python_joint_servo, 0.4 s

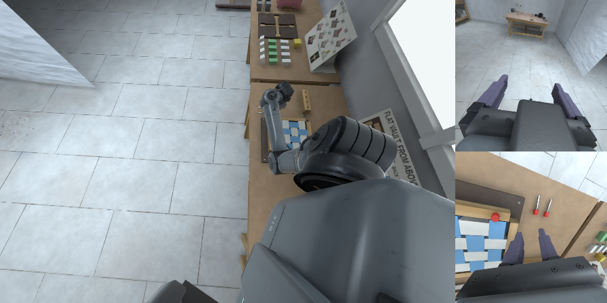R joints 3 8 55 97 65 -84 9, 211 -682 137, 7 -32 -94, 77 -59 26, 32. L joints 29 8 20 128 -12 -88 8, 566 425 578, 88 31 -35, 32 -95 -2, 94. Torso joints 528. Base. Head -62 69. Camera 186 -50 875, 17 -32 -93, -88 -47 0
right.servo_j([0.055, 0.135, 0.960, 1.690, 1.132, -1.461, 0.151])
right.gripper.move(0.032)
left.servo_j([0.500, 0.133, 0.343, 2.234, -0.212, -1.534, 0.133])
left.gripper.move(0.094)
torso.move(0.528)
base.move(0.000, 0.000, 0.000)
head.move(-1.083, 1.200)

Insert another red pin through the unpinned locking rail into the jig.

right.servo_j([0.326, 0.261, 1.295, 1.434, 1.048, -1.594, 0.166])
left.servo_j([0.501, 0.133, 0.344, 2.234, -0.212, -1.534, 0.132])
